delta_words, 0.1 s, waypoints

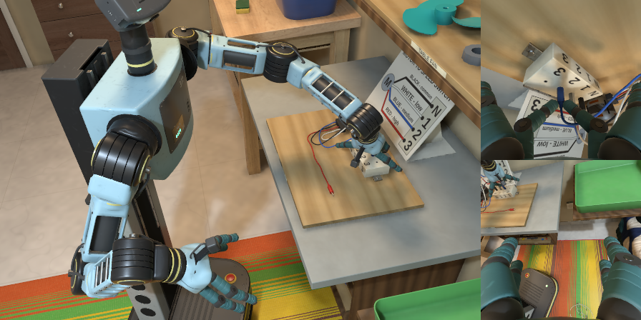R -69 730 505, 71 64 31, 24 19 -95, 112, tips 19 -66 131, 19 66 131, -19 66 131, -19 -66 131. L 309 871 989, 26 86 43, -81 -5 58, 112, tips 19 92 115, 19 -92 115, -19 -11 131, -19 11 131. Base. Camera 947, -5 66 75, 100 8 0

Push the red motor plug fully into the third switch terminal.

R away 1 tipaway 0 L left 20 up 20 near 20 tipnear 4 ccw 2 tipleft 3i500500500m500500500r500500500 B500500500
